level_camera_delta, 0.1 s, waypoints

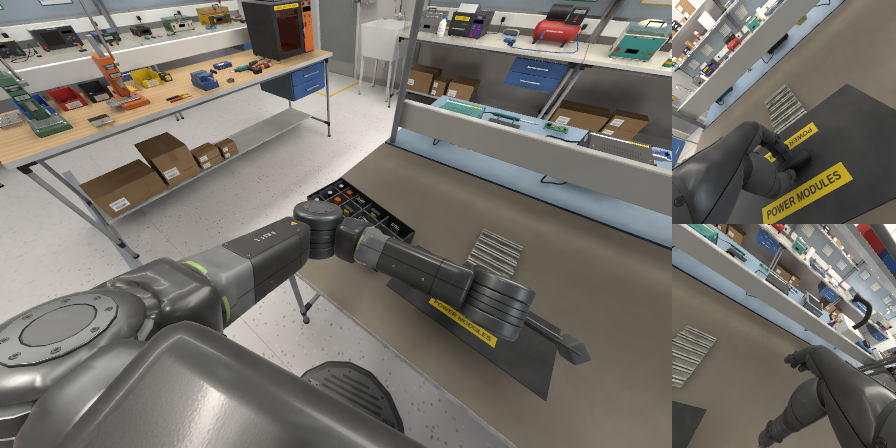R 538 250 106, 0 100 0, 79 0 62, 96, tips 15 -12 123, 21 106 124, 4 106 125, -13 107 122, -28 104 102. L 291 490 186, 1 100 2, -66 2 -75, 10, tips 15 -34 124, 23 -59 125, 8 -59 125, -10 -40 59, -21 -39 54. Base. Head 23 49. Camera 1423, -1 76 65, 100 1 0

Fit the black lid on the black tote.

R500500500500499500500 L452480567500499500490t503473488i498516494m498514493r500499498l500500499 B500500500 E497496
